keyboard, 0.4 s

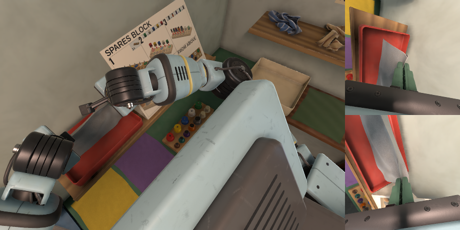R -222 455 349, -49 77 41, -59 -64 49, 2. L -342 454 198, -49 77 41, -59 -64 49, 2. Base. Camera 969, -5 84 54, 100 6 0

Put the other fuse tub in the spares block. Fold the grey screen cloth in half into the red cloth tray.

R> a26 f1 w22 j1 x2 L> a27 f1 w22
